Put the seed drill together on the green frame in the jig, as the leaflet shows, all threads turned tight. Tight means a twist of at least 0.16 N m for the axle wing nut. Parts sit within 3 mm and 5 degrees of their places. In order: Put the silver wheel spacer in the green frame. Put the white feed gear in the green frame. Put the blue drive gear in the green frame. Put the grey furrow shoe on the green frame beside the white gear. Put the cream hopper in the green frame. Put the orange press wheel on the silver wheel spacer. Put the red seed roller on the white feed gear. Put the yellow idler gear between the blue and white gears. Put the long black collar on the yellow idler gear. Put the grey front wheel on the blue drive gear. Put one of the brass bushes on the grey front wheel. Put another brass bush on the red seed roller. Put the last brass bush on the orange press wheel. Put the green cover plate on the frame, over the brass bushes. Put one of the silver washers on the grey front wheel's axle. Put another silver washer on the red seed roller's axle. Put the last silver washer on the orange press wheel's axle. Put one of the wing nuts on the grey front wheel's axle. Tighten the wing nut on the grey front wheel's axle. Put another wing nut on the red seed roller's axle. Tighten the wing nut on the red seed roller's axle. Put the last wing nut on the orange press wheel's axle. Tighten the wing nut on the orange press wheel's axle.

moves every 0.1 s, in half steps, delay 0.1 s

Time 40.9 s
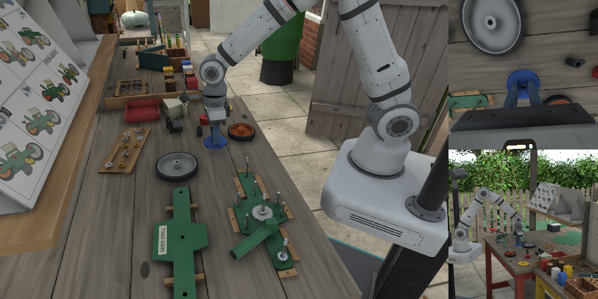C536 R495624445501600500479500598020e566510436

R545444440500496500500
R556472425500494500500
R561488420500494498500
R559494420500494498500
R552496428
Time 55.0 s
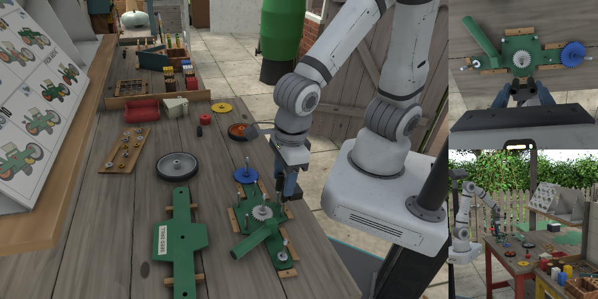C536 R536616381501600501479499598053e597499418

R500508500
R500514500498500500500
R500516500
R500514500
R500514500
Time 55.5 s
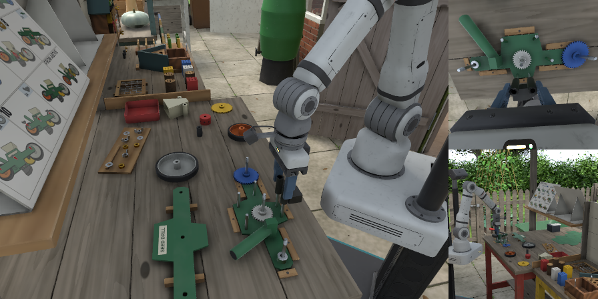C536 R536619381500600500479500598053e596499417

R500512500
hold
hold
hold
R500510500
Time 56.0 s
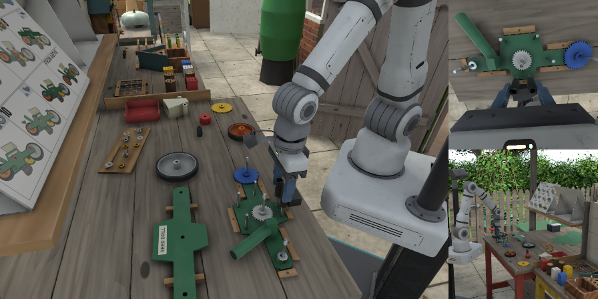C536 R536621381500600500479500598053e595499416

R500522500
R500530500
R500534500
R500530500
R500524500
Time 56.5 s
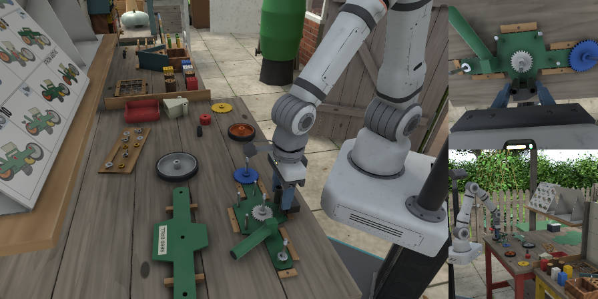C536 R536628381500600500479500598053e591501414

R500514500
R502508500
R502504500
hold
hold
